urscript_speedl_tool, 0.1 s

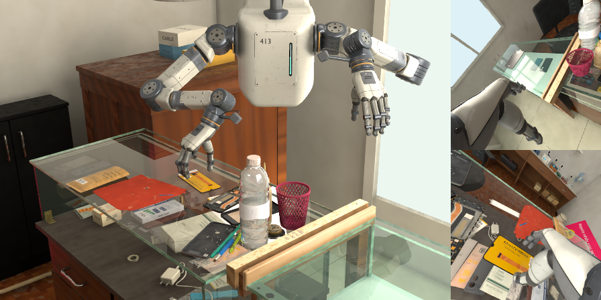R -102 702 1605, 1 100 0, -86 0 -52, 64, tips 15 7 125, 24 86 125, 6 87 125, -10 40 66, -22 39 60. L 348 524 1477, 0 100 0, -17 0 99, 96, tips 15 12 123, 21 -106 124, 4 -106 125, -13 -107 122, -28 -104 102. Camera 738, -1 37 93, 100 3 0

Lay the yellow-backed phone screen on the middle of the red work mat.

speedl(in_tool([-0.003, 0.006, 0.040, 0.00, 0.00, -0.04]), a=5) # right
rq_move(85) # right
set_thumb([0.000, 0.000, 0.000]) # right
set_index([0.000, 0.000, 0.000]) # right
set_middle([0.000, 0.000, 0.000]) # right
set_ring([0.000, 0.000, 0.000]) # right
set_little([0.000, 0.000, 0.000]) # right
speedl(in_tool([0.000, 0.000, 0.000, 0.00, 0.00, 0.00]), a=5) # left
rq_move(0) # left
set_thumb([0.000, 0.000, 0.000]) # left
set_index([0.000, 0.000, 0.000]) # left
set_middle([0.000, 0.000, 0.000]) # left
set_ring([0.000, 0.000, 0.000]) # left
set_little([0.000, 0.000, 0.000]) # left
